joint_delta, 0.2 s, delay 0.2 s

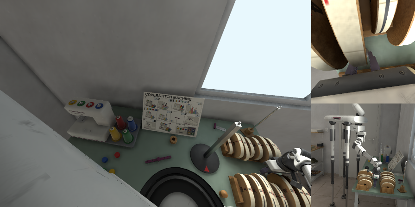R joints 75 84 -111 59 -86 71 142, 668 -464 765, -4 -1 -100, -39 92 1, 30. Torso joints 686. Base. Head 29 46. Camera 241 39 1479, 61 33 -72, 48 -88 0

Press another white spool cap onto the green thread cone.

R498496498496499497499470 B500500500
